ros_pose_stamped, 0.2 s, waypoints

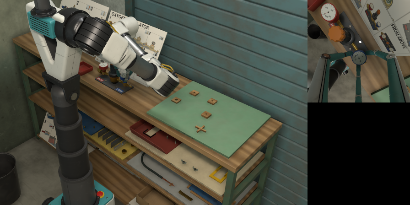R 420 54 930, 1 14 -99, 40 -91 -12, 47, tips 0 -29 200, 27 16 199, -26 14 198. Base. Camera -761 -1120 1971, 62 52 -59, 64 -77 1
pose: {position: {x: 0.4204, y: 0.0545, z: 0.9299}, orientation: {x: -0.976, y: -0.204, z: -0.018, w: 0.068}}
gripper: {position: 0.0469}
thumb: {thumb_x: 0.0000, thumb_y: -0.0286, thumb_z: 0.1998}
index: {index_x: 0.0271, index_y: 0.0156, index_z: 0.1991}
middle: {middle_x: -0.0262, middle_y: 0.0138, middle_z: 0.1984}
base: {forward: 0.0000, left: 0.0000, turn_left: 0.000}

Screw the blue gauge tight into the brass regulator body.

pose: {position: {x: 0.4207, y: 0.0547, z: 0.9302}, orientation: {x: -0.927, y: -0.368, z: -0.029, w: 0.064}}
gripper: {position: 0.0501}
thumb: {thumb_x: 0.0000, thumb_y: -0.0311, thumb_z: 0.1998}
index: {index_x: 0.0286, index_y: 0.0167, index_z: 0.1991}
middle: {middle_x: -0.0277, middle_y: 0.0154, middle_z: 0.1985}
